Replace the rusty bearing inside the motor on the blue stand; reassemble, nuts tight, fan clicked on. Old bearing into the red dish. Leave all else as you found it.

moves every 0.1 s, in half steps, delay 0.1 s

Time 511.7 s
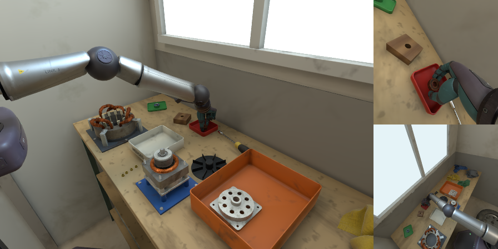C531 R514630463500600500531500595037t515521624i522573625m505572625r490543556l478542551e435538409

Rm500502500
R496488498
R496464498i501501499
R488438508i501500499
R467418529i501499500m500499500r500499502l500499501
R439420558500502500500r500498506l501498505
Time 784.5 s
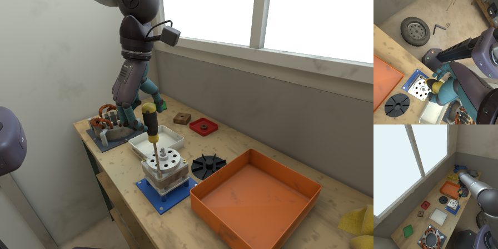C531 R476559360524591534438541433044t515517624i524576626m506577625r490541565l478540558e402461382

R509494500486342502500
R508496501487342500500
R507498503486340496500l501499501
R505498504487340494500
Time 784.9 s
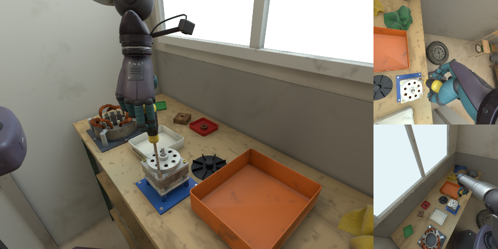C531 R477558360493594535507535407044t515517624i524576626m506577625r490541566l478540559e399458378

R504498506489340491500
R501498507490344489500
R499498506492348488500
R498498505495356487500
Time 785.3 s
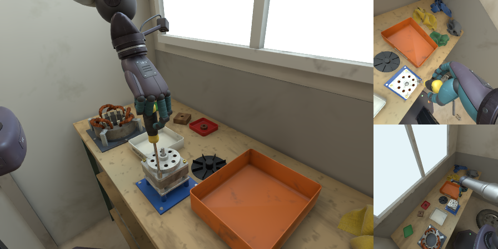C531 R477558360475596515575529441044t515517624i524576626m506577625r490541566l479539560e392454370

R498498504498368486500
R497496503500376487500
R497496501501382487500
R496498500503384488500
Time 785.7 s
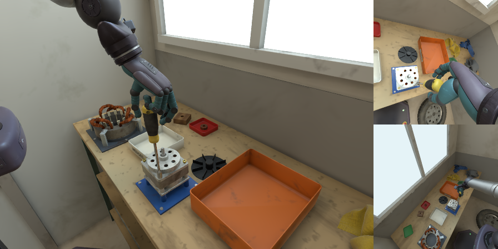C531 R476558361477597497597523503044t515517624i524576626m506577625r490541566l479539560e389452361

R496498500505384489500
R496498500507378490500
R496498500510368492500
R496498500512358492500
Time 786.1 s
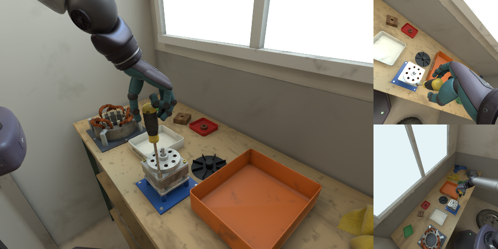C531 R476558361485598488583519552044t515517624i524576626m506577625r490541566l479539560e390452353

R496498498516350494500
R497498497517344497500
R497498497518340499500
R498500495516340503500
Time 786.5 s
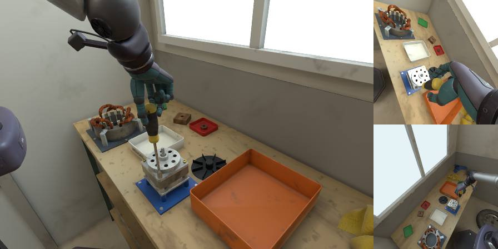C531 R476558361499599488516512598044t515517624i524576626m506577625r490541566l479539560e400455345

R496504494515340507500
R498508495512356508500
R498508495510376511500
R500508496507412510500
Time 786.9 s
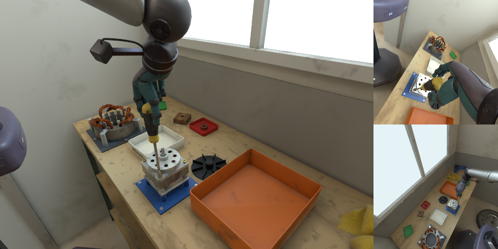C531 R476559361503600497440504580044t515517624i524576626m506577625r490541566l479539560e415464339

hold
hold
hold
hold
